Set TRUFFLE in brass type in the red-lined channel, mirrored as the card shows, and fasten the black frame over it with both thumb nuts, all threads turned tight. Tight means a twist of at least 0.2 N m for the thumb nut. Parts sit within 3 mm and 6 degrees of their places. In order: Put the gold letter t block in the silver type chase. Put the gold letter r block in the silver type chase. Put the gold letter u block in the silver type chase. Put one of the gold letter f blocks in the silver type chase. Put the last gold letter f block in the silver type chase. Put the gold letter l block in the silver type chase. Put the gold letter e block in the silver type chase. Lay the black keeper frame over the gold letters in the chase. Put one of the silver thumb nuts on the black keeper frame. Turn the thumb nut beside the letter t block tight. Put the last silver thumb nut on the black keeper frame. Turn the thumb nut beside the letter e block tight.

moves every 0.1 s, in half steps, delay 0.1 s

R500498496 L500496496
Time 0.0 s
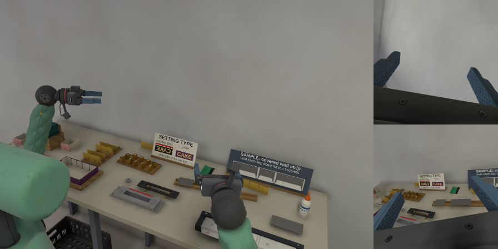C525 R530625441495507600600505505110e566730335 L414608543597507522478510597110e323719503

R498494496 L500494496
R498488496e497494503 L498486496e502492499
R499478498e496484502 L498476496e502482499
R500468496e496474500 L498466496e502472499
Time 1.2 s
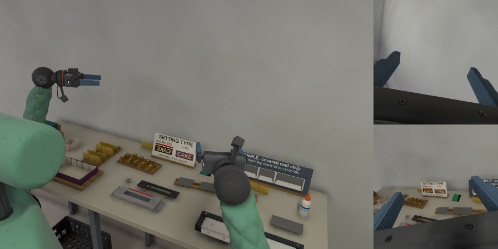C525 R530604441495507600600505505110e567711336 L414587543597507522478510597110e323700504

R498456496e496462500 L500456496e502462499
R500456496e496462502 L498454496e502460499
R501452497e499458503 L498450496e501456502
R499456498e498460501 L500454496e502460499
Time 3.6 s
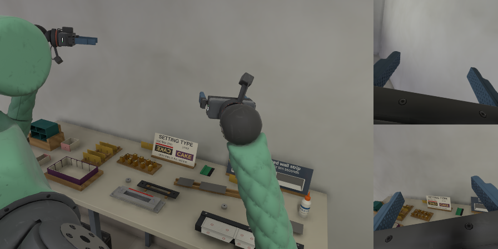C525 R530565441495507600600505505110e566670335 L414548543597507522478510597110e323660503

L505532507518502512500
L507554512528502521500
L511576515537504528460
L512588519544506534460
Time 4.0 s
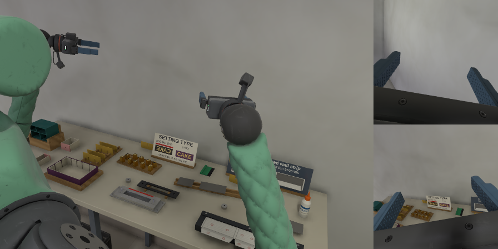C525 R530565441495507600600505505110e566670335 L415557546596515522479491597110e322662501

L514598523548510538460
L511598521548512538460
L511600521546514539464
L512600523545516542500
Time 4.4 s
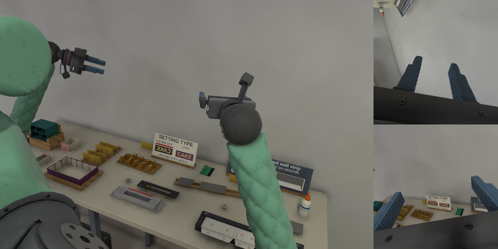C525 R530565441495507600600505505110e566670335 L418580551591533524494453588033e317666494

L511600521545518542500
L509602522545522542500
L510600524544524543500e472488490
L509598522541526542500
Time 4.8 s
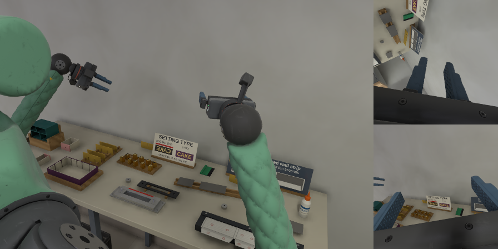C525 R530565441495507600600505505110e566670335 L420602557582552525525429566028e310666489

L511600521539528542500
L509596522536530541500
L507598523536532539500
L509600522534534540500
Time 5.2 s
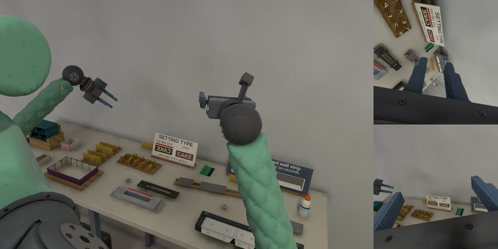C525 R530565441495507600600505505110e566670335 L422625563569568526559427536028e303661488

L509602522531536539500e480460515
L509598522530538537500e486460519
L509600522529540538500e490456524
L508598520526540537500e497452529
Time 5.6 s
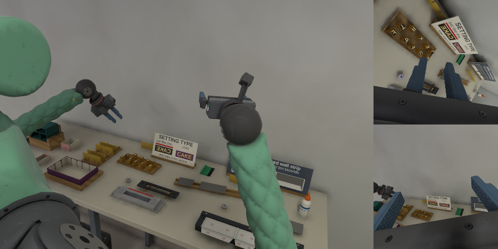C525 R530565441495507600600505505110e566670335 L425648568554580526583444499028e298653490

L507598521525542535500e503452533
L507598521523544534500e513460536
L509602522521544535500e523474536
L508600520518542534500e535492533
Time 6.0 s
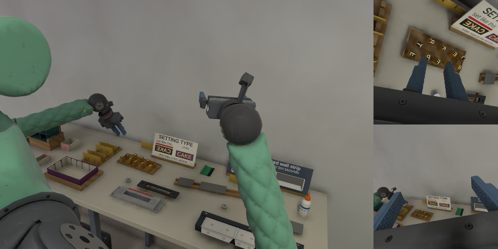C525 R530565441495507600600505505110e566670335 L427671574540588526588471463028e297643495

L508592518515538531500e542508528
L506584515511534528500e543522521
L505568511508528520500e541528516
L502550506505518513500e532528509
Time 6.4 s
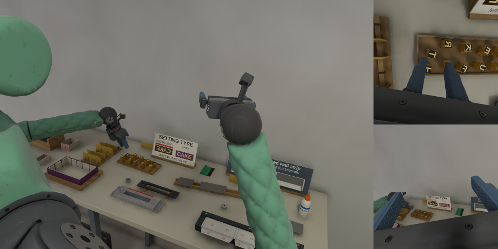C525 R530565441495507600600505505110e566670335 L428692578527593525578495437028e303642501

L501530502503510507500e526522505
L500512500502504504500
L499500498
hold
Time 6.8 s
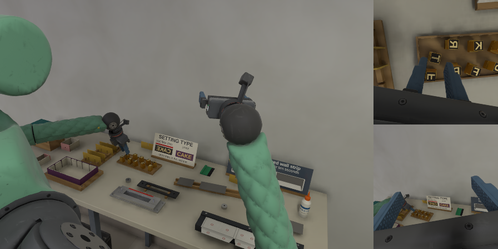C525 R530565441495507600600505505110e566670335 L429698580524594525573500432028e306645502

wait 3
L498494496
L498492494
hold
hold
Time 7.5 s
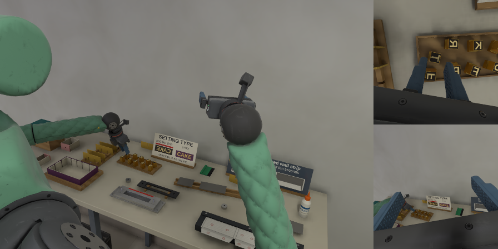C525 R530565441495507600600505505110e566670335 L428698579524594525573500432028e306645502

hold
L501494497e511504506
Le507480517
Le503460523
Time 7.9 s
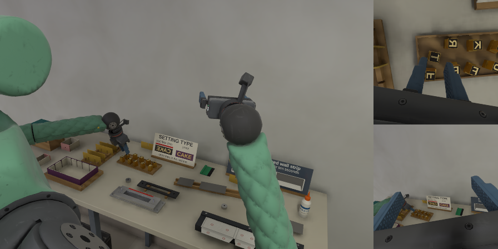C525 R530565441495507600600505505110e566670335 L429698579524594525573500432028e306644502

Le501454523
Le505460522
Le506464519
Le508468518
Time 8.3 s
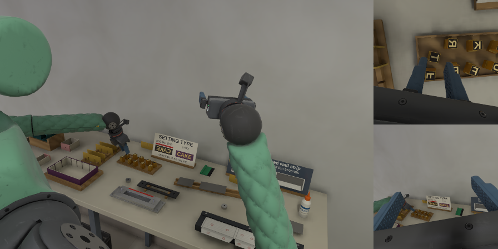C525 R530565441495507600600505505110e566670335 L429698579524594525574500432028e304633506

Le509470518
Le511476515
Le512480514
Le512480514
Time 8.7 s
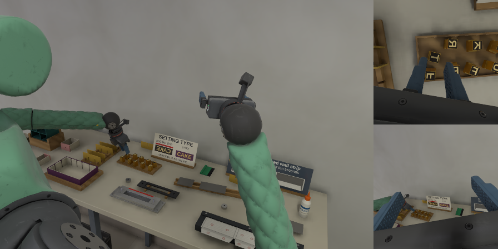C525 R530565441495507600600505505110e566670335 L429698579524594525574500432028e304623510

Le512484513
Le511488511
Le513488512
Le513488512
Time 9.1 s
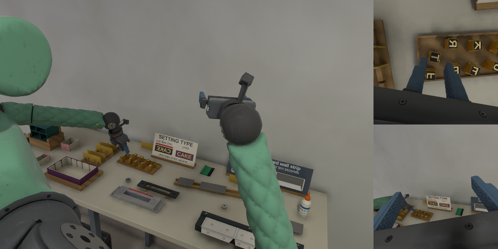C525 R530565441495507600600505505110e566670335 L429698579524594525574500432028e304616512

Le513492510
Le513492510
Le513492510
Le513492510
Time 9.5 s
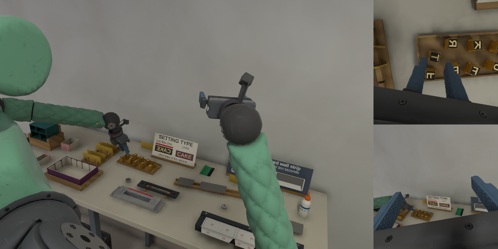C525 R530565441495507600600505505110e566670335 L428698579524594525574500432028e305611513

Le513492510
L499496498
Le512496508
Le515490511
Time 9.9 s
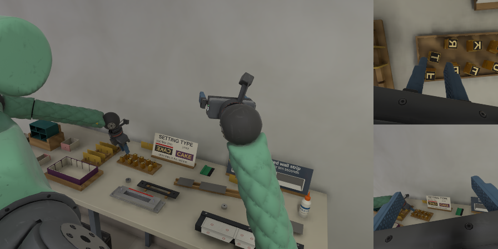C525 R530565441495507600600505505110e566670335 L429698579524594525574500432028e305608514

hold
Le515492511
hold
Le515490511
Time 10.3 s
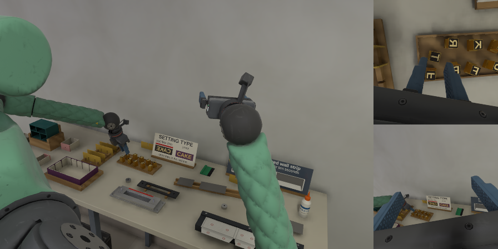C525 R530565441495507600600505505110e566670335 L428698579524594525574500432028e306604515

hold
Le515490511
hold
Le515494509
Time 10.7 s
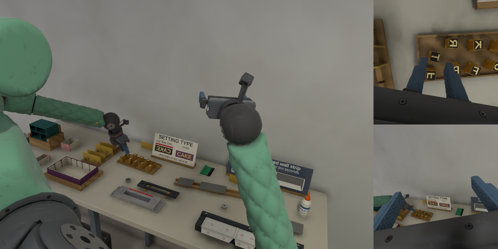C525 R530565441495507600600505505110e566670335 L428698579524594525574500432028e307601516

Le518488512
hold
hold
hold
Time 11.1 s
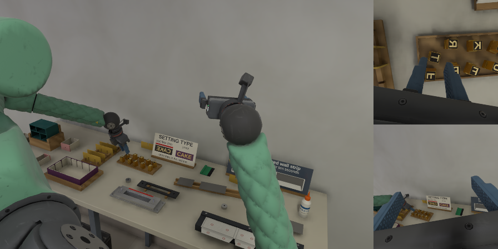C525 R530565441495507600600505505110e566670335 L429698579524594525574500432028e308599517

hold
L499502498
L503508501
L504518505
L505522507
